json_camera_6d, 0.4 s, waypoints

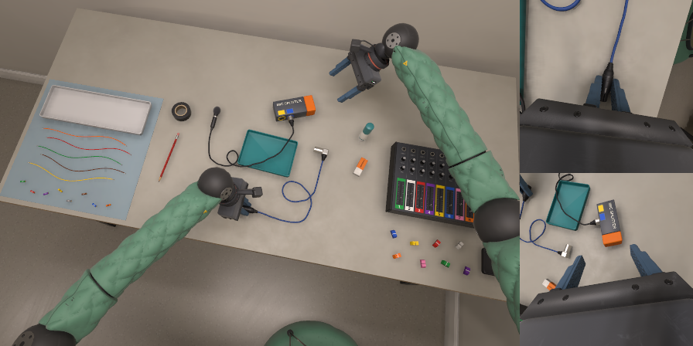R 234 -261 1050, -60 36 71, -20 -93 30, 82. L -43 108 1066, 33 38 87, -26 92 -30, 17. Camera 1843, 0 -31 -95
{"right": {"position": [0.234, -0.261, 1.050], "rotation": [-0.773, -0.038, -0.633, -0.201, -0.932, 0.302], "gripper": 0.082}, "left": {"position": [-0.043, 0.108, 1.066], "rotation": [0.909, 0.125, -0.397, -0.258, 0.918, -0.302], "gripper": 0.017}}

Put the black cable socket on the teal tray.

{"right": {"position": [0.234, -0.261, 1.050], "rotation": [-0.773, -0.038, -0.633, -0.202, -0.932, 0.302], "gripper": 0.082}, "left": {"position": [-0.040, 0.088, 1.041], "rotation": [0.898, 0.161, -0.409, -0.297, 0.908, -0.294], "gripper": 0.000}}
